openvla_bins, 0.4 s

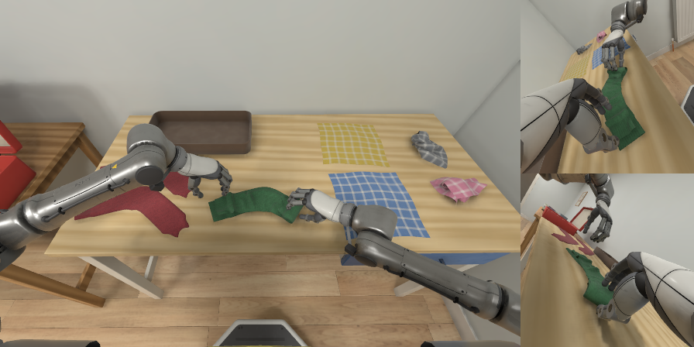R 117 120 701, -46 30 84, -69 -71 -12, 37, tips 14 24 134, 25 77 136, 6 77 135, -12 78 131. L -144 57 656, -1 64 77, -96 22 -19, 52, tips 13 -17 134, 25 -85 136, 7 -85 135, -12 -85 131. Base. Head 0 50. Camera 1467, 0 -64 -77

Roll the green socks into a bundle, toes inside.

128 129 130 128 128 128 62 129 132 128 128 122 128 128 123 128 128 123 128 128 128 128 128 128 128 127 128 128 128 128 128 128 128 128 128 128 128 128 128 128 128 128 128
